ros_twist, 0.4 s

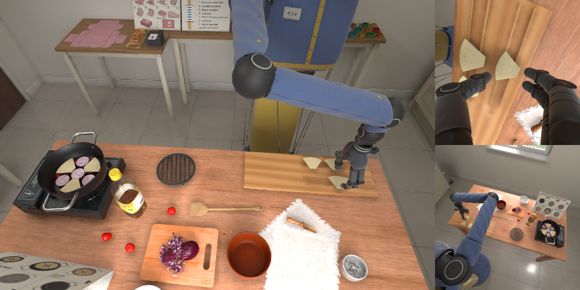R 574 238 79, 0 0 -100, 95 31 0, 65, tips 0 -44 177, 15 43 178, -15 43 178. Base. Camera 1222 -150 970, -63 -13 -77, -17 98 -3

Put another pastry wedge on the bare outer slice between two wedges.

twist: {linear: {x: 0.002, y: 0.003, z: -0.037}, angular: {x: 0.00, y: -0.03, z: -0.04}}
gripper: {position: 0.072}
thumb: {thumb_x: 0.000, thumb_y: -0.010, thumb_z: 0.000}
index: {index_x: 0.000, index_y: 0.010, index_z: 0.000}
middle: {middle_x: 0.000, middle_y: 0.008, middle_z: 0.000}
cmd_vel: {linear: {x: 0.000, y: 0.000}, angular: {z: 0.000}}
